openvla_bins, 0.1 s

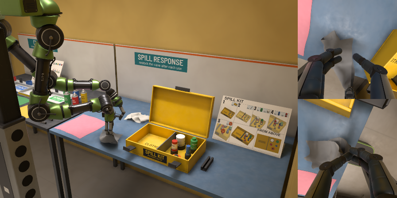R -234 204 1619, 1 93 37, -14 37 -92, 0, tips 0 3 142, 12 13 146, -12 16 145. L -215 126 1765, 1 92 38, 97 9 -24, 26, tips 0 22 145, 12 -21 146, -12 -21 147. Base. Camera 1736, -1 -93 -38

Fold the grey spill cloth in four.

128 129 128 128 128 128 0 128 128 128 128 128 128 128 128 128 128 129 128 128 128 128 53 128 128 128 128 128 128 128 128 128 128 128 128
